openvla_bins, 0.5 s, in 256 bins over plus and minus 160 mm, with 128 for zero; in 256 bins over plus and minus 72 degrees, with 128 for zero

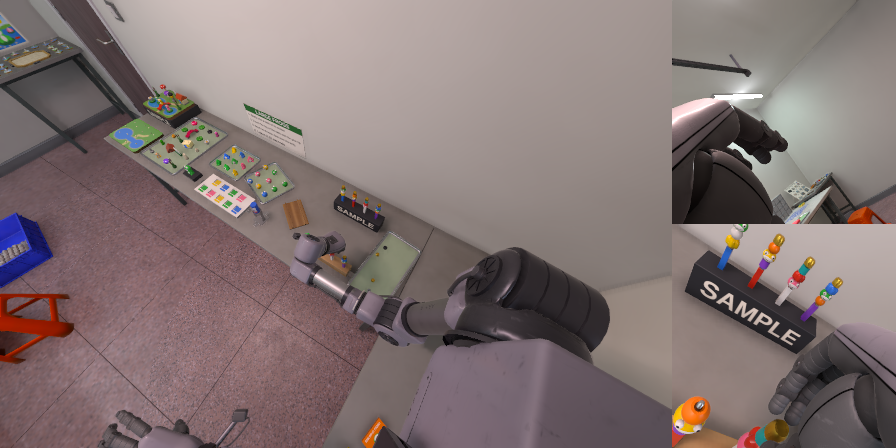R -20 97 891, 0 50 86, 70 -61 36, 21, tips 15 29 124, 22 64 125, 5 65 125, -11 40 66, -27 37 60. L -378 407 457, -77 14 63, 58 56 59, 96, tips 15 12 123, 26 -105 124, 5 -106 125, -16 -106 122, -40 -102 103. Base. Camera 983, 0 -50 -87

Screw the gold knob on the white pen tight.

128 130 129 128 81 46 55 128 128 128 128 128 128 128 128 128 128 128 128 128 128 128 128 128 128 128 128 128 255 128 128 128 128 128 128 128 128 128 128 128 128 128 128 128 128 128 128
